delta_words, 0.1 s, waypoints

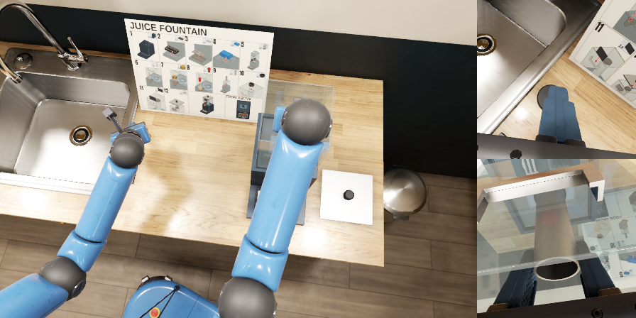R 110 671 311, 6 90 42, -99 0 14, 47. L -335 880 393, -25 74 62, 93 0 38, 0. Base. Camera 992, -2 95 32, 100 2 0

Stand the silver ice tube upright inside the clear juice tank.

R down 1 tipaway 0 open 17 L right 0 tipaway 0 B500500500
